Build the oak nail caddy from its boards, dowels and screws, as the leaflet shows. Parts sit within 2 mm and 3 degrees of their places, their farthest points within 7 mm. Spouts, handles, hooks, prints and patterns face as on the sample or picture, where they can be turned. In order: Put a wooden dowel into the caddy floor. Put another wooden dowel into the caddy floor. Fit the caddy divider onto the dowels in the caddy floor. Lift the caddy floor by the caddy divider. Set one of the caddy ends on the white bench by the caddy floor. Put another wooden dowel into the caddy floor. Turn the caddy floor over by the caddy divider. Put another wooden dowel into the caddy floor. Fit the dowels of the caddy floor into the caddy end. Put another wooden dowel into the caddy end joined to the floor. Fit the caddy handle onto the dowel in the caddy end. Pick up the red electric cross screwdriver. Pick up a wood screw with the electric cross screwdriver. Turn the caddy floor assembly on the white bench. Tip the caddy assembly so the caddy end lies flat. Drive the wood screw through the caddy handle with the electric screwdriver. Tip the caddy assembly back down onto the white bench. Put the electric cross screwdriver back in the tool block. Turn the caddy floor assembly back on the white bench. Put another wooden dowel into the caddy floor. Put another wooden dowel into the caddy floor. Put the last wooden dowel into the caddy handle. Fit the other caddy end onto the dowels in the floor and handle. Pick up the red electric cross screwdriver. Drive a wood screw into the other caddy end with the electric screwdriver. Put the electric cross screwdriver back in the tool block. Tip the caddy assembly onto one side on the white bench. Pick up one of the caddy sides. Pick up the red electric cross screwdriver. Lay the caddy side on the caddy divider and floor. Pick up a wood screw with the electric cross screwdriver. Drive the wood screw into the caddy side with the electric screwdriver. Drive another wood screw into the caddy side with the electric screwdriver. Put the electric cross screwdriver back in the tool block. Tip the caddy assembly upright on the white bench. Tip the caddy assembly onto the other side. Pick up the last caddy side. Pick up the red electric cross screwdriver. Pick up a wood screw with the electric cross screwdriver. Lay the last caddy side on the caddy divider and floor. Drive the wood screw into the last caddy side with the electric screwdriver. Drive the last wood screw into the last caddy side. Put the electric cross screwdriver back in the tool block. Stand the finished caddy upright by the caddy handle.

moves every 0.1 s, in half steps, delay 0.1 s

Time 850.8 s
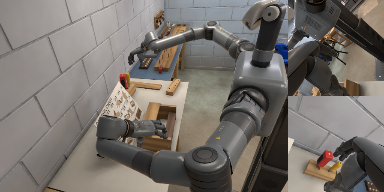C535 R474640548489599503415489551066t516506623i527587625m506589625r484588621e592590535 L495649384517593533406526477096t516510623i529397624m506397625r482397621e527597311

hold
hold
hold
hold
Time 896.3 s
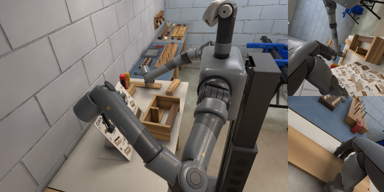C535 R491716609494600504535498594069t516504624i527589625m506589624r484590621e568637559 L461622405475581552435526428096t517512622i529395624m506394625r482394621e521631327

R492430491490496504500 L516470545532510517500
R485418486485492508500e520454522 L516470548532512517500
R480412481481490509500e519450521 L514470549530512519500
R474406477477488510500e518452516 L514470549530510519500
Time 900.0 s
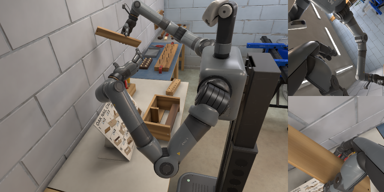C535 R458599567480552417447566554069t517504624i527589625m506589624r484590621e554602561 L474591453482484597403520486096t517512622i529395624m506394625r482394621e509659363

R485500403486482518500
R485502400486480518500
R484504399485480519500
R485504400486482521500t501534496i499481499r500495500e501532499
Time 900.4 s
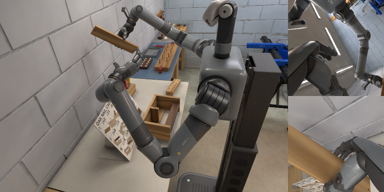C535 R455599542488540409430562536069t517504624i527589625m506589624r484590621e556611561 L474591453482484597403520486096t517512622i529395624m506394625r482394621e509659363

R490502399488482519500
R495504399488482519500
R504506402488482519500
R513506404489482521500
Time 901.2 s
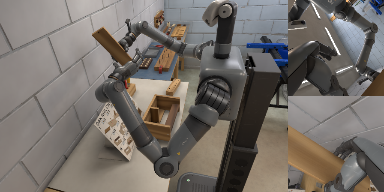C535 R460601502503523403409542507069t515504624i527589625m506590624r484590621e558627559 L474591453482484597403520486096t517512622i529395624m506394625r482394621e509659363

R539510406492482521500t504534496i499481499r500495500
R537512407492482521500
R534510415492484518500
R531508429492488515500
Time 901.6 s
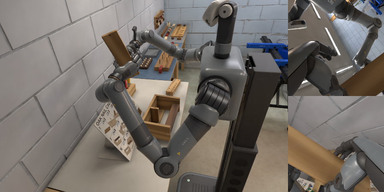C535 R469604480514518403404525491069t516504624i527589625m506590624r484590621e560639555 L474591453482484597403520486096t517512622i529395624m506394625r482394621e509659363

R522506450494490511500
R514502471497494508500
R505500488 L500500500
hold
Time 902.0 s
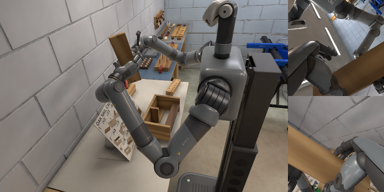C535 R473605472517516403403519486069t516504624i527589625m506590624r484590621e560642553 L474591453482484597403520486096t517512622i529395624m506394625r482394621e509659363

R500500500
hold
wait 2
E509500
E532500
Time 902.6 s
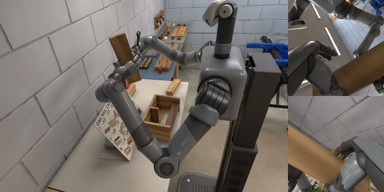C535 R473605472517516403403519486069t516504624i527589625m506590624r484590621e560642553 L474591453482484597403520486096t517512622i529395624m506394625r482394621e509659363

E562500
E584500
E587500
E568500
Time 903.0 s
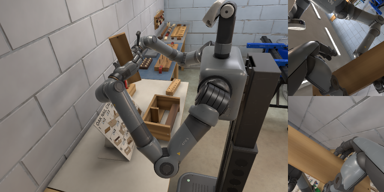C535 R473605472517516403403519486069t516504624i527589625m506590624r484590621e560642553 L474591453482484597403520486096t517512622i529395624m506394625r482394621e509659363

hold
hold
Rt505534496i499481499r500495500
hold
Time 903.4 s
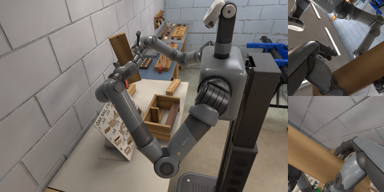C535 R473605472517516403403519486069t516504624i527589625m506590624r484590621e560642553 L474591453482484597403520486096t517512622i529395624m506394625r482394621e509659363

hold
hold
hold
L499502502
L495504506502500499500
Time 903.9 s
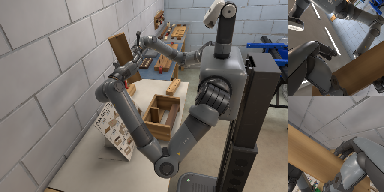C535 R473605472517516403403519486069t517504624i527589625m506589624r484589621e560642553 L473591453482484597403520485096t517512622i529395624m506394625r482394621e509659363

L491506513504500499500
L490508522504500499500
L489506528504500499500
L491502532
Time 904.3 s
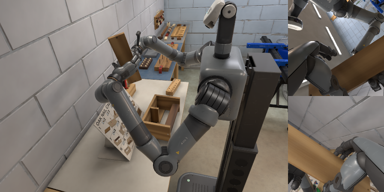C535 R473605472517516403403519486069t517504624i527589625m506589624r484589621e560642553 L472593457482482597403521486096t517512622i529395624m506394625r482394621e508660365

Rt502534496i499481499r500495500 L494498529
L497494524
L498496515500500500500
L500498508
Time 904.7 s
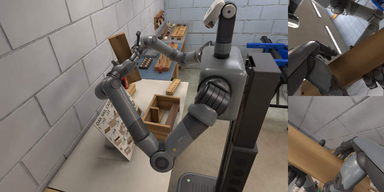C535 R473605472517516403403519486069t517504624i527589625m506589624r484589621e560642553 L470592463482481597403521486096t517512622i529395624m506394625r482394621e506659369

hold
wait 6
Lt500496501i500504501m500504500r500505500
hold
Li500505501m500504500r500505500
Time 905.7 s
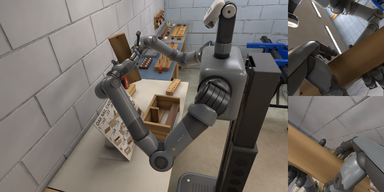C535 R473605472517516403403519486069t517504624i527589625m506589624r484589621e560642553 L470592463482481597403521486096t517511622i529396624m506394625r482395621e505659370

L502500499501500502500t500493501i500505500m500504500r500505500
Lt500493501m500504500r500505500
Li500504500m500504500r500505500
Lt500496500i500504500m500505500r500505500
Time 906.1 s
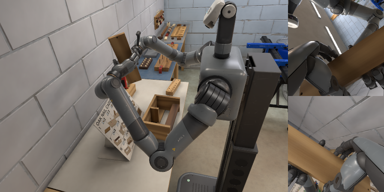C535 R473605472517516403403519486069t517504624i527589625m506589624r484589621e560642553 L470592463482481597403521486084t517503624i528403625m506401625r483403621e505659370

Li500504500m500505500r500505500
Lt500497500i500504500m500505500r500505500
Lt500497500i500504500m500505500r500505500
L500500500t500497500i500499500m500505500r500501500
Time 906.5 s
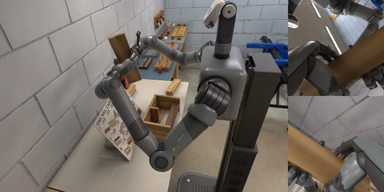C535 R473605472517516403403519486069t517504624i527589625m506589624r484589621e560642553 L470592463482481597403521486076t517500624i528407625m506406625r483408621e505659370

Lt500497500m500505500r500499500
Lt500501500i500501500m500500499r500501500
Lt500489500i499508500m500503499r500502500
Lt501476499i499515500m500507499r500504500
Lt502468497i499519500m500510500r500505500
Rt501526498i500486500m500492500r500496500 Lr500506500
Rt500509500i500495500m500497500r500499500 Lt502468496i498520499m500512499
Rt500499500i500501500m500501500r500501500
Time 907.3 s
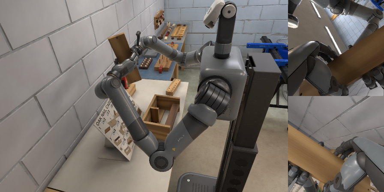C535 R472605472517516403403519486072t517502623i528591625m506591624r484590621e560642553 L470592463482481597403521486069t517495624i527410625m506410624r484410621e505659370

Rt500499500i500501500m500501500r500501500
Rt500498500i500501500m500502500r500502500
Rt500498500i500502500m500502500r500503500
Rt500495500i500505500m500505500r499506500
Rt500491500i501511500m500510500r499510500
Rt501487498i501513498m500514500r499513500
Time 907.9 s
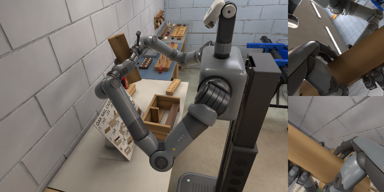C535 R473605472517516403403519486080t516498623i528595625m506595624r483595621e560642553 L470592463482481597403521486069t517496624i527411625m506410624r484410621e506659370

hold
Rt500495499
hold
Ri500503499
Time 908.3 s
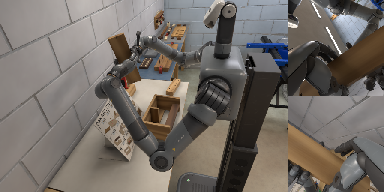C535 R473605472517516403403519486096t517487622i529603625m506607624r482606621e560642553 L470592463482481597403521486069t517496624i527411625m506410624r484410621e505659370

hold
hold
hold
hold
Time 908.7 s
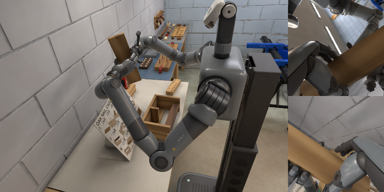C535 R473605472517516403403519486096t517487622i529604624m506607624r482607621e560642553 L470592463482481597403520486069t517496624i527411625m506410624r484410621e505659370

R501500502
R499500504
R499498511
R498496521
R494492537
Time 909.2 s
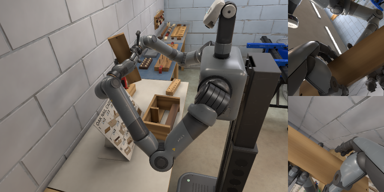C535 R472605474517516403403519486096t517487622i529605624m506607624r482607621e560642553 L470592463482481597403520486069t517496624i527411625m506410624r484410621e505659370

R490490551
R490490559
R490490559
R492492544
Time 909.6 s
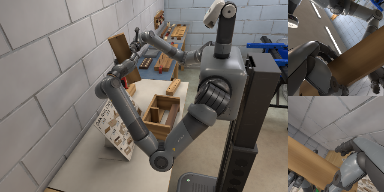C535 R470602487517516403403519486096t517487622i529605624m506607624r482607621e561641554 L470592463482481597403520486069t517496624i527411625m506410624r484410621e505659370

R495494526
R499496511
hold
hold
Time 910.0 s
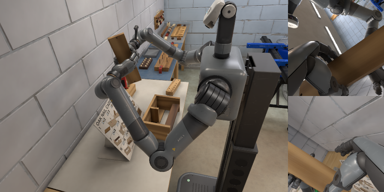C535 R469602490517516403403519486096t517487622i529605624m506607624r482607621e561640554 L470592463482481597403521486069t517496624i527411625m506410624r484410621e505659370

hold
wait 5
R500502506504500499500t500508502i499495501m500494500r500495500
R496508516509500502500t500514502i499489501m500488500r501489500
R492518529516500504500t500514501i499489500m500487500r501489500
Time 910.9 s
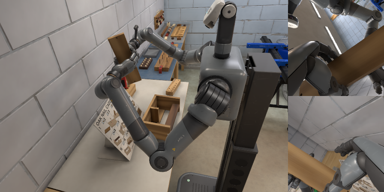C535 R469602492517519403403519486091t517493623i528599626m506602624r483601621e560639555 L470592463482481597403520486069t517496624i527411625m506410624r484410621e505659370

R488526545523500506500i499492499m500487500r501489500
R485534556531500507500t500505500i500499499m500495500r500496500
R483538563536500508500i500497500m500496500r500496500
R484540565536502508500i500501500m500499500r500497500
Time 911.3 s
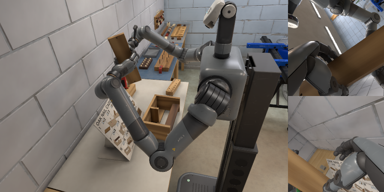C535 R466609502516537409402517490071t517504625i528591625m506591624r483592621e560636556 L470592463482481597403520486069t517496624i527411625m506410624r484410621e505659370

R483540563536502508500t500502500i499493500m500496500 Lt503467496i499518499r500505500
R483540563536500508500t500501500i500499500m500499500
R483540561536500508500t500508500i500496500m500498500
R483540563536502508500t500501500i500502500m500501500
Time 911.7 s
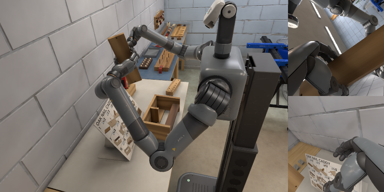C535 R462619516512561422401513495067t517504624i527588625m506588624r484589621e560631558 L470592463482481597403520486069t517496624i527410625m506410624r484410621e505659370

R483540563536502508500t500499500
R483540561536500508500
R485542561536500508500
R485542561536502508500
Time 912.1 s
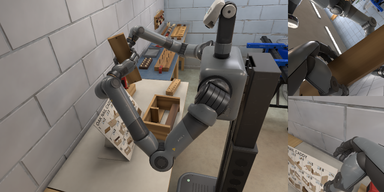C535 R458628531507580441400508498067t517505624i527589625m506589624r484589621e560628560 L470592463482481597403520486069t518496624i527410625m506410624r484410621e505659370

R485542561536502508500
R485542561536500508500
R485542561536500508500
R482542559536502508500
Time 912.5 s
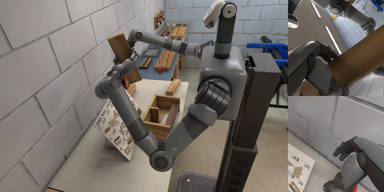C535 R453639547501594467400501500068t517505624i527589625m506589624r484589621e561626560 L470592463482481597403520486069t518496624i527410625m506410624r484410621e505659370

R484544559536502508500
R485546556534500509500
R486546552529500508500e509502502
R487548541523500506500
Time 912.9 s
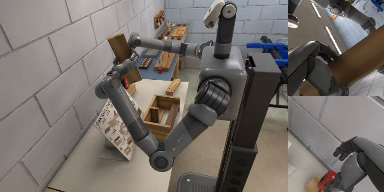C535 R449650561495599492400495500068t517505624i527589625m506589624r484589621e563627561 L470592463482481597403520486069t518496624i527410625m506410624r484410621e506659370

R491550528518502505500
R496550514
R497542503502500501500
R498528501 Lt501467496i499518499r500505500
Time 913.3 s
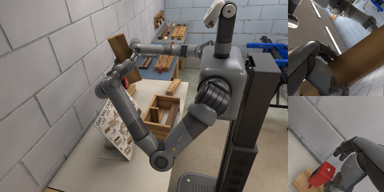C535 R448659565493600500400493501068t517505624i527589625m506589624r484589621e563629560 L470592463482481597403521486069t518496624i527410625m506410624r484410621e506659370

R500516500
R500508500
hold
hold
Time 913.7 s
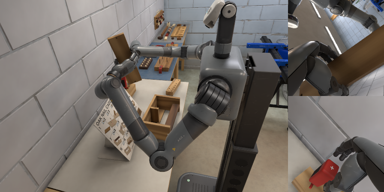C535 R447663565492600499400492501068t517505624i527589625m506589624r484589621e563631559 L470592463482481597403520486069t517496624i527410625m506410624r484410621e506659370

hold
R501500498
R501504498502502501500
R501512496502504501500
R500518492502506501500
R497526490502506501500
